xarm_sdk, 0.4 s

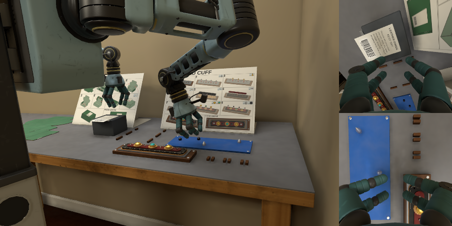R 417 -139 51, 12 -32 -94, -93 -36 0, 26, tips 19 -21 109, 19 21 109, -19 21 110, -19 -21 109. L 397 294 140, 0 0 -100, 100 2 0, 40, tips 19 28 131, 19 -28 131, -19 -28 131, -19 28 131. Base. Camera -164 -610 293, 69 70 -20, 70 -71 -6
right.set_servo_cartesian([417.4, -139.5, 51.2, 179.7, -20.1, -68.9])
right.set_gripper_position(195)
right.move_thumb(18.6, -21.0, 109.4)
right.move_index(18.6, 20.9, 109.2)
right.move_middle(-18.6, 21.1, 109.6)
right.move_ring(-18.6, -21.0, 109.0)
left.set_servo_cartesian([397.2, 293.9, 140.4, -179.9, 0.0, 91.1])
left.set_gripper_position(304)
left.move_thumb(18.6, 28.0, 131.0)
left.move_index(18.6, -28.1, 131.3)
left.move_middle(-18.6, -27.8, 131.4)
left.move_ring(-18.6, 27.9, 131.3)
base.move(0.0, 0.0, 0.0)

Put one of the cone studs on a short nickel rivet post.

right.set_servo_cartesian([472.1, -159.4, 38.6, 180.0, -20.1, -69.1])
right.set_gripper_position(193)
right.move_thumb(18.6, -20.7, 109.5)
right.move_index(18.6, 21.4, 109.2)
right.move_middle(-18.6, 21.2, 109.5)
right.move_ring(-18.6, -20.9, 109.3)
left.set_servo_cartesian([397.0, 294.2, 140.3, -179.9, 0.0, 91.1])
left.set_gripper_position(306)
left.move_thumb(18.6, 28.4, 131.0)
left.move_index(18.6, -28.2, 131.2)
left.move_middle(-18.6, -27.6, 131.3)
left.move_ring(-18.6, 28.0, 131.2)
base.move(0.0, -0.1, 0.0)
